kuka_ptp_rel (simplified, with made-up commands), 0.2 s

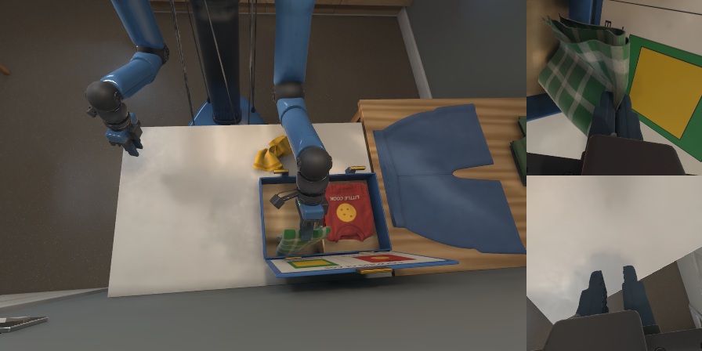R joints 11 -10 134 2 -113 -86, 381 -267 132, 21 0 -98, 95 -25 20, 20. L joints 2 23 100 1 -83 88, 686 237 217, 64 1 -77, 77 0 64, 6. Torso joints 681. Base. Camera 751 64 947, -31 9 -95, 6 100 7

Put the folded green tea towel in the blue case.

L: PTP_REL {A1 -0.03, A2 0.85, A3 -2.49, A4 0.04, A5 1.08, A6 0.01}
L: GRIP(4.1)
